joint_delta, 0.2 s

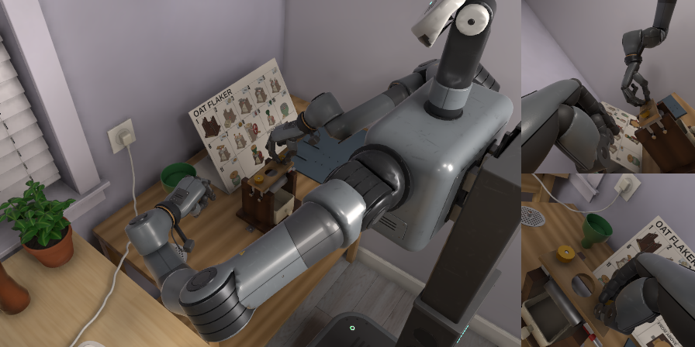R joints 37 54 -68 131 20 -67 64, 459 -36 192, 0 1 -100, 91 41 1, 8, tips 23 38 122, 24 56 123, 6 67 126, -14 43 56. L joints 11 84 -47 98 -3 57 55, 459 242 245, 16 -65 -74, -18 72 -67, 0, tips 23 -44 80, 24 -48 124, 6 -44 75, -13 -40 67. Torso joints 755. Base. Camera -179 725 1090, 50 -52 -69, -72 -69 0

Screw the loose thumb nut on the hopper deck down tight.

R500507502497505500496501t499500500i500500499m500501499r500499500 L502499499502498497502500t500499500i500501500m500501500r500501499 B500500500
